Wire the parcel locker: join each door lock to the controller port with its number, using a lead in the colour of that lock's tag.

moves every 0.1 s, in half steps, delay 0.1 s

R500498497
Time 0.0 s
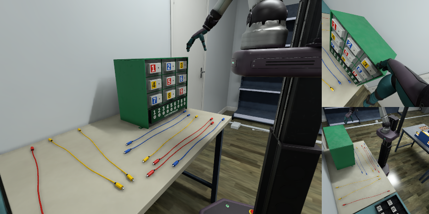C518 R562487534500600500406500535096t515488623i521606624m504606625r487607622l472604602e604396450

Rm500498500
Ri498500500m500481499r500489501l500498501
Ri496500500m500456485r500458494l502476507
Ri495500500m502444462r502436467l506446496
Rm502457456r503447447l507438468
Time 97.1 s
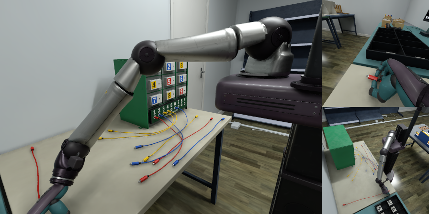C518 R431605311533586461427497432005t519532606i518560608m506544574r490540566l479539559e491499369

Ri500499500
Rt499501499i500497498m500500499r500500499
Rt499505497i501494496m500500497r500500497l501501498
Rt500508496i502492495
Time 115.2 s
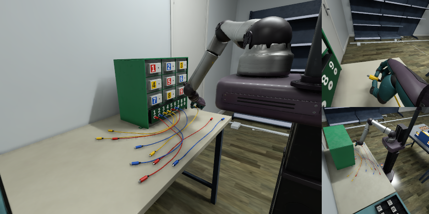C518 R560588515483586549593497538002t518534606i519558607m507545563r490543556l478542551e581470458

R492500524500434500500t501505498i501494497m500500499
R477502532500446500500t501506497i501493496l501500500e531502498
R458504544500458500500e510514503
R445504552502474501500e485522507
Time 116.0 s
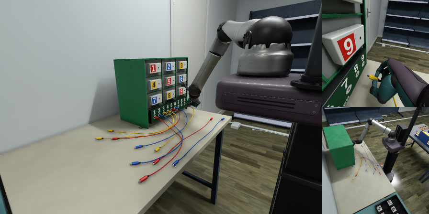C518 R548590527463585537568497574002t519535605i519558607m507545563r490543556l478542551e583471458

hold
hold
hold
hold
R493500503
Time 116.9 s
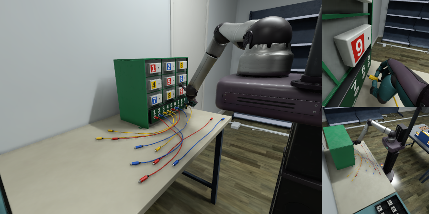C518 R544590530463585537568497574002t518534606i519558607m507545563r490543556l478541551e579473459

R490498507
R492496504
R494494505t500503499i500495498r500500501
R495494506t501504498
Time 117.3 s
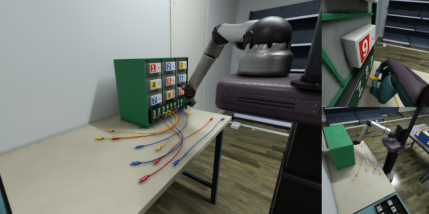C518 R542590532463585537568497574002t518534606i519558607m507545563r490543556l478541551e578474459

R495492506t502505498i501494498l501501500
R496494505t502506497i501494497r500500499
Rt502507497i501493496m500500499
Rt502508497i501492496
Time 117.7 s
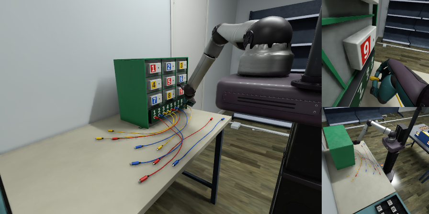C518 R542590533463585537568497574002t517534606i519557607m507545563r490543557l478542551e577473459

Rt502509496i502491495
hold
hold
Rt503514493i503486492m500500501
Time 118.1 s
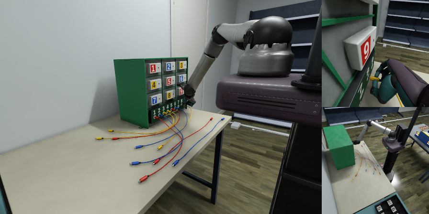C518 R542590533463585537568497574002t517534606i519557607m507545563r490543556l478542551e577473459

Rt504521487i504481486
R492496504i504480486
R487496508t504522486
R483496510m500500499
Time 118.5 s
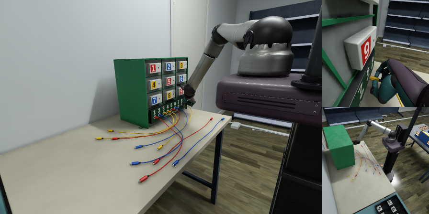C518 R542590533463585537568497574001t517535606i519557607m507545563r490543556l478542551e577473459

R479496512i505479485
R476494512
R475494514
R478494514501498498500
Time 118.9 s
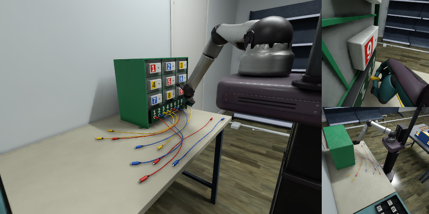C518 R541590533463585537568497574001t516535605i518557608m507545562r490543556l478542551e576474459

hold
hold
hold
R489496505
R496496502
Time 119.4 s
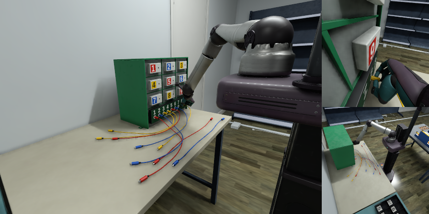C518 R540590534464586537568497574000t515536605i518557608m507545562r490543556l478542551e575474459

R501498498
R505498496
R504498495
hold
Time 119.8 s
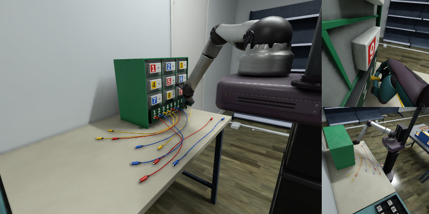C518 R540590534464586537567497574000t516536605i518557608m507545562r490543556l478542551e575474459

hold
Rt503518490i504483488
Rt503514493i503486492m500501499r500501498l499500499
Rt502510495i502490494
Rr500500499
Rm500499500l501500500
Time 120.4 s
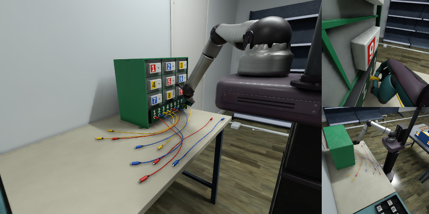C518 R540590534464586537567497574001t516535606i518557608m507546562r490544555l477542550e575474459

R502498497
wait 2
Rt501505497i501495497
Rt499500500i500499500
Rt500498500i500502500
Rt500495500i500504500
Rt500492500i499508499m500499503r500499502l500499501
Ri499508499m500499506r500499504l500499503
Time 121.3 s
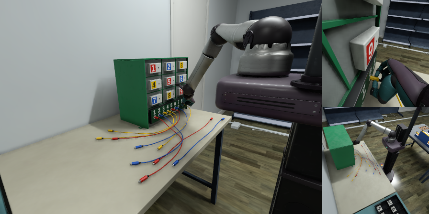C518 R541590533464586537567497574006t517532606i518560608m507545562r490543555l478542550e576473459

R500498497t501498501i499505500m500501507r500498507l501498507
Ri500501500m500501507r500499505l501499504
R504490495m500500506
R510476490r500500502l501499503
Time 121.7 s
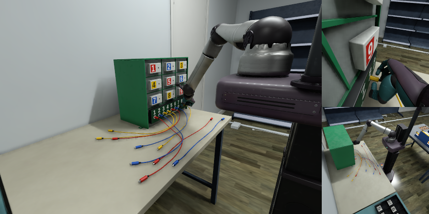C518 R541590533464586537567497574013t517528607i517566608m507545570r490541561l479540555e576474459

R520464482m500499503
R529460474r500500502
R545458461r500500502l500500502e547450487
R563458447
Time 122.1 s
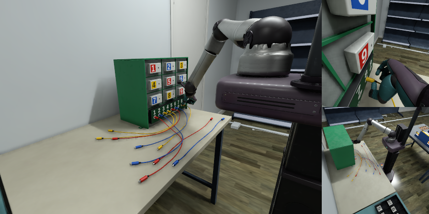C518 R544585531464586537567496574012t518528607i518566608m507544574r490541564l479539558e578469458

R584456428500506500500r500500502
R604454410500514500500r500499501
R601462405500530500500
R580476412500548500500r500499501e522464484
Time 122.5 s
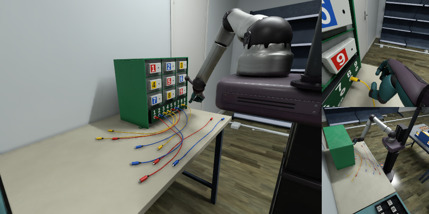C518 R557578519465586538570497571011t518528607i518566608m507544574r490541566l479539559e588459455

R553494427500564500500
R533504440500572500500
R521512446498576499500
R518514451498578499500
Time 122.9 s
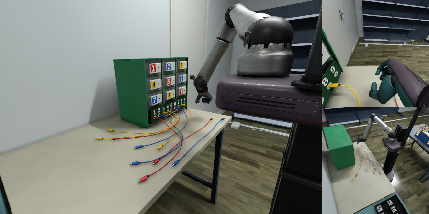C518 R567576508479585548590497544011t518528607i518566608m507544574r490540566l479539559e589456453

R517514453498578499500e468538517
R517514453498578499500e474540516
R517514453498578499500e484544515
R517514453498578499500
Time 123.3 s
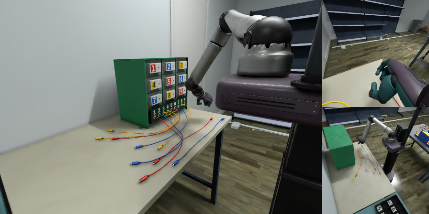C518 R571578501502586552600497502011t518528607i518566608m507544574r490540566l479539559e584461455

R516514455498576499500
R516514457500572500500
R516518460500568500500
R515524466500562500500
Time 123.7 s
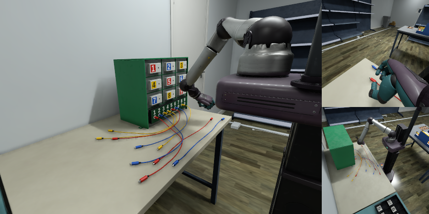C518 R574581494523586546592496461011t518528607i518566608m507544574r490540566l479539559e582467457

R514538473500550500500
R513552485500536500500
R512558494500520500500
R510552500
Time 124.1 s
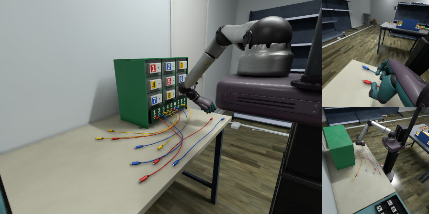C518 R577587490535586538578496438011t518528607i518566608m507544574r490540566l479539559e582475459

R507538500
hold
R501508498500500500500
hold
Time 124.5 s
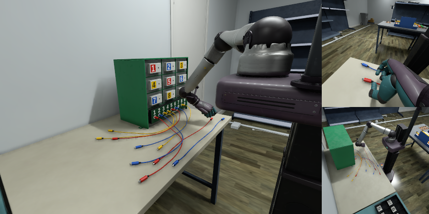C518 R578594490536586537577496436011t518528607i518566608m507544574r490540566l479539559e581482460

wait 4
R500498500
hold
hold
R498498499
hold
hold
R510508503500496500500
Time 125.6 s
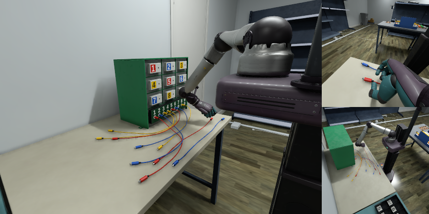C518 R578594491536586537577496436011t518528607i518566608m507544574r490540566l479539559e581482460

R520520507500490500500
R529532511502486501500
R531536512502486501500
R523538509
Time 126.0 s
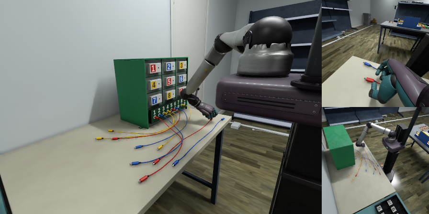C518 R581597492534586539580496440011t518528607i518566608m507544574r490540566l479539559e581483460

R516536504500494500500
R509530501
R504524498
R501518498
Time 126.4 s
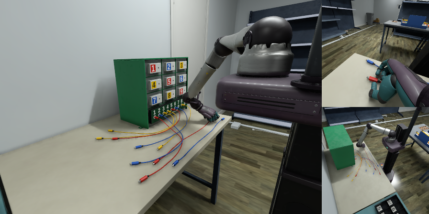C518 R583603494532586540582496443011t518528607i518566608m507544574r490540566l479539559e582488460

R500514497
hold
R501508498
R501506498
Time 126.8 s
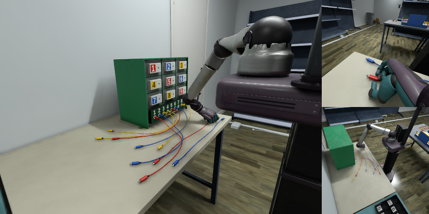C518 R583605494532586541582497443011t519529606i518566608m507544574r490540566l479539559e581489460

Rt499504501i501495500
Ri500495500
hold
Ri500495500
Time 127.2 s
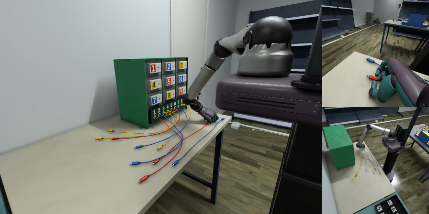C518 R583605494532586541582497443006t519532606i518562607m507544574r490540566l479539559e581490460

hold
Rt498498501i500496501
Ri500499500
Rt499503499i501497498m500500499r500500499l500500499
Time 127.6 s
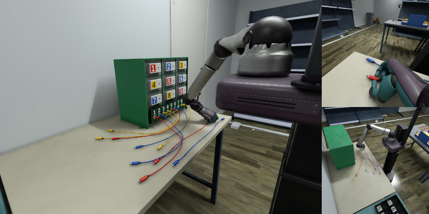C518 R583605494532586541582497443004t519532606i518558608m507544574r490540566l479539559e581490460

Rt499507497i501494496m500500497r500500497l500500497
Rt500509497i502492496l501500497
Rt499508497m500500497r500500497
Ri501492497m500500497r500500497l501501498
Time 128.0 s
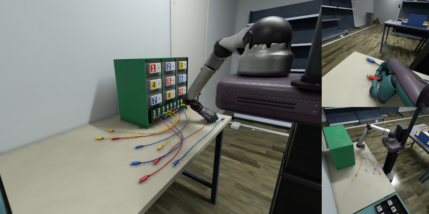C518 R583605494532586541582497443001t519534605i519557607m507544571r490540564l479539557e581490460

Rt499508497m500500497l500500498
Rm500500497r500500497l500500498
Rm500500497r500500497l500500498
hold
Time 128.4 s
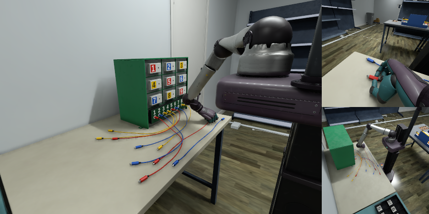C518 R583605494532586541582496443001t519535605i519557607m507544568r491540560l479539555e581490460

R501502496m500500497r500501497l500501498
R501492496e510498500
R502478497e512484501
R502462497m500501498r499501499l500501499
R501446498500498500500t500505498i501494497
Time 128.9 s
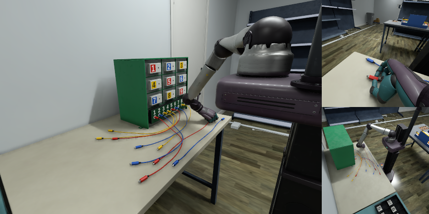C518 R583604494532586540582496443001t518535605i518557607m507544564r491541557l479540552e582489460

R499430502500494500500t500502499i501497498r499501499l500501499
R496418509500484500500r500502499
R488428526500466500500
R481450540500446500500m500500501
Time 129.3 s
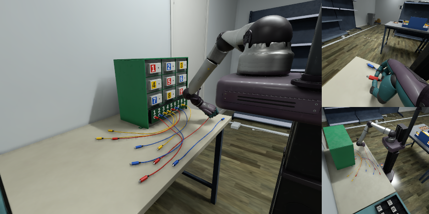C518 R583594494531586541584496445002t518535606i519558608m507545563r490542556l478541551e584480460

R475476551500432500500
R473490557500424500500e497468493
R471496561500420500500e502474494
R471498561500420500500t500504499i500495498
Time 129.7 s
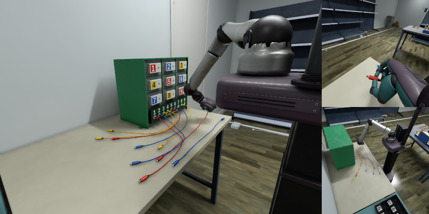C518 R579588502515586549597497476002t518534606i519558608m507545564r490543556l478542551e583472458

R471496561502418501500t500505498i500494497m500500499
R472498559502418501500i501493497
R474498560502420501500t501507496
R474498560500422500500t501508496i502492496
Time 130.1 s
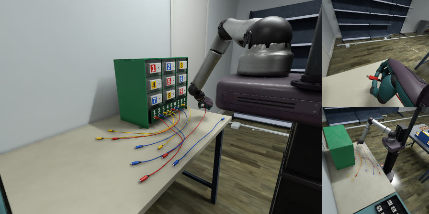C518 R574588513492586551598497521002t518534606i518557607m507545563r490543556l478542551e584468457

R471500561500426500500
R468498561500432500500t501509496i502491495e534504497
R456500562502444501500
R447504563502458501500
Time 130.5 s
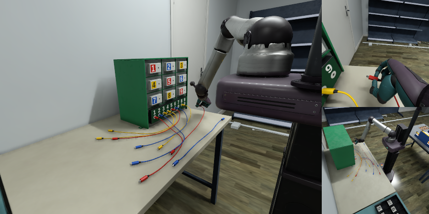C518 R568588523472586543581497559001t519534606i520557608m507545563r490543556l478542551e588467457

R437506563502474501500
R436506558500486500500
R444504546
R458502531t501507497i500493497
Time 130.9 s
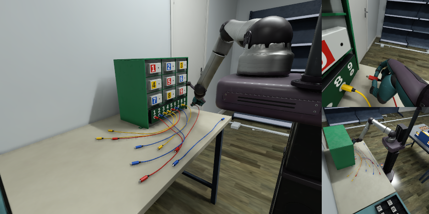C518 R558589533464586537568497573001t519534606i520557608m507545563r490543556l478542551e586470458

R476500517t500504498i499496498
R490498507502500501500
hold
Rm500500501
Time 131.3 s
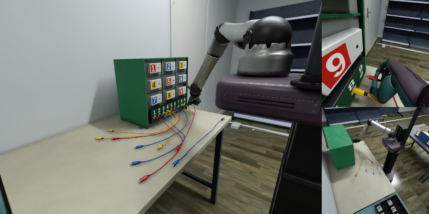C518 R553590537464586537568497574002t519534606i518557608m507545563r490543556l478542551e580473459

hold
hold
R492498504
R483498510
R481498513
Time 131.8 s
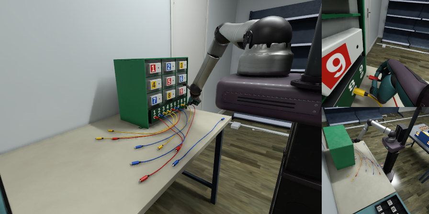C518 R553590538464586537567497574002t519534606i518557608m507545564r490543556l478542551e581473459

R485498511
R490498507
R491498506
R491496506
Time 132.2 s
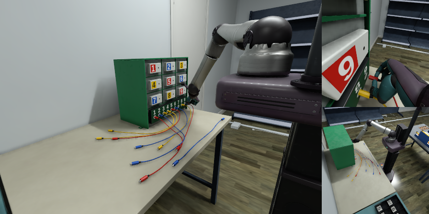C518 R550590540464586537567497574002t519534606i518557608m507545564r490543556l478542551e578474459

R491496506t501505498i501495497
R489496505i501494497
Rt502506498i501493497m500500499
Rt503507497i501492496
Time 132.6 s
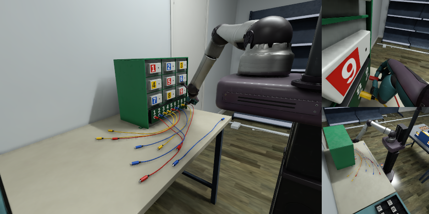C518 R550590541464586537567497574001t517535606i518557608m507545564r490543556l478542551e577474459

Rt504508497i502491496
Rt504509496i502491495
hold
Rt504515492i502485491m500500501
Rt505521487i504480486
R490498503t505522486i504479485
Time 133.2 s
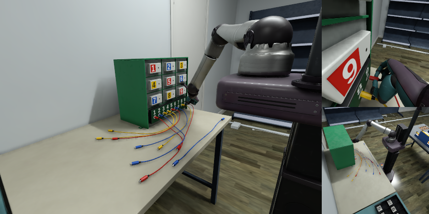C518 R550590541464586537567497574001t517535606i519557608m507545563r490543556l478542551e577474459

R486496505
R483496507m500500499
R477496511
R473496513
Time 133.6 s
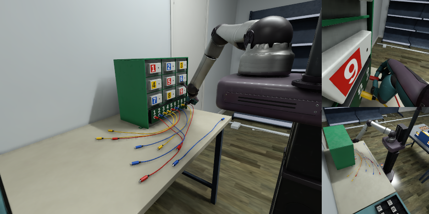C518 R549589541464586537567497574001t516536606i518557608m507545564r490543556l478542551e576474459

R471496513
R471496513t505521487
hold
hold
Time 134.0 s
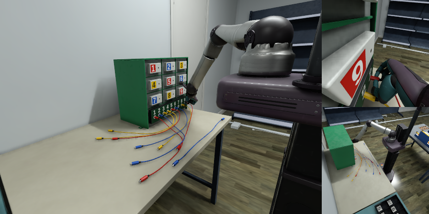C518 R548590542464586537568497574000t515536605i518557608m507545563r490543556l478542551e574475459

hold
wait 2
R488496503
R493496500
R500498497
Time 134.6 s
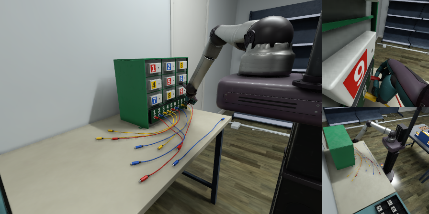C518 R547590542464586537568497574000t514536605i518557608m507545563r490543556l478542551e574475459

R504498495
hold
hold
hold
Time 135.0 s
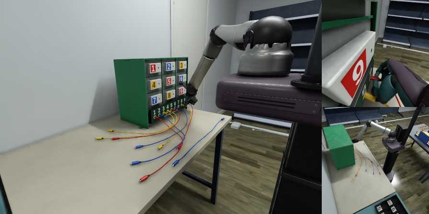C518 R548590542464586537567497574000t516536605i518557608m507545563r490543556l478542551e575475459

hold
Rt502511494i502488493
Rt499500500i500499500
Rt500498500i500502500
Rt500496500i500504500
Rt500492500i499508499m500499503r500499502l500499501
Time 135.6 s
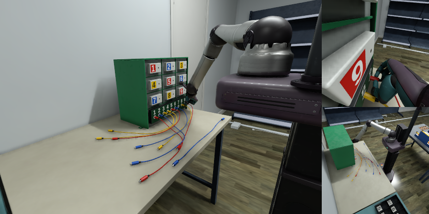C518 R548589542464586537567497574002t515535606i518559609m507545563r490543556l478542551e575475459

Rt501490501i499508499m500499507r500500504l501497503
Rt502490502i499505500m500499509r500499504l500498505
Rt502491501i500501500r500497504l500499503
R497492488t502491501m499500505r500497504l500500502
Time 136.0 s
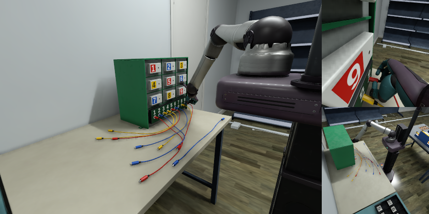C518 R549589543464586537568497574010t516530606i517566608m507543570r490542560l478539555e576474459

R502480484t502491501r500498504l500501503
R509468477t502491501r500500502
R522462469t500492501m500500501r500500502
R544460463t499499500l500500501e547450487
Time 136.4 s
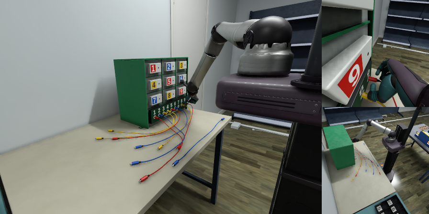C518 R549586540463586536567497574017t519523607i518566608m506543574r490540564l478540558e576472459

R566458449t499505499r500500502e563446484
R585458431500504500500t499507499r500501501l501499501e578440477
R602454413500510500500l501499501
R601460405500526500500
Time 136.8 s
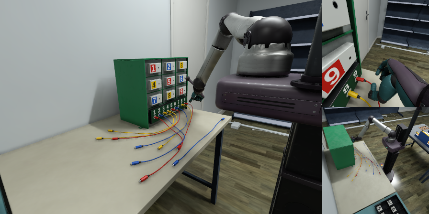C518 R560580532464586537568497573013t518527606i518566608m506543574r490540566l479539559e585463456

R590474407500544500500t500501500
R567490418500562500500
R550502430500570500500e474496501
R540508438498576499500e467510508
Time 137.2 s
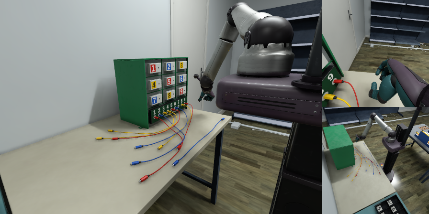C518 R574576519474585545584497554011t518528606i518566608m506543574r490540566l479539559e592455452

R535510441498576499500e472522512
R532512442498576499500
R531514443498576499500
R530512445500576500500
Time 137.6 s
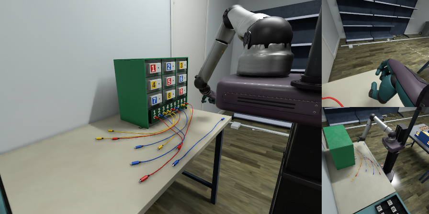C518 R581577510494586551599497516011t518528606i518566608m506543574r490540566l479539559e587456453

R530512445498578499500
R530512445500576500500
R530512445498576499500
R530512448498574499500
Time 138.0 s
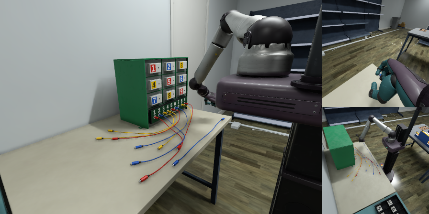C518 R586579501516586549596497474011t518528606i518566608m506543574r490540566l479539559e585461455

R529510449500572500500
R528516454500566500500e521538508
R528524458500560500500e523546509
R525538469500548500500
